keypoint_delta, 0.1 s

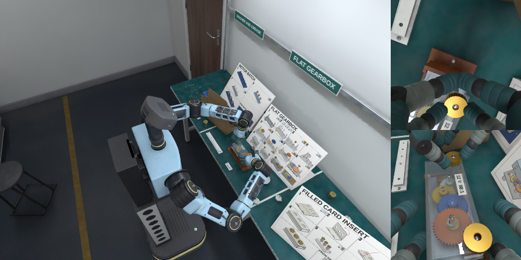R 252 1172 783, -21 57 79, 97 0 26, 72, tips 18 -44 131, 19 44 131, -19 33 132, -19 -35 132. L 212 1162 891, -10 99 9, 70 0 72, 0, tips 19 7 126, 19 -3 124, -19 -16 130, -19 16 130. Base. Camera 1259, -3 76 64, 100 4 0

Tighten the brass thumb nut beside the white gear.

R500500500500500500500500500t500500500i500500500m500487498r500513499 L499500502498500501499500500t500506503i500493504m500509497r500490497 B500500500
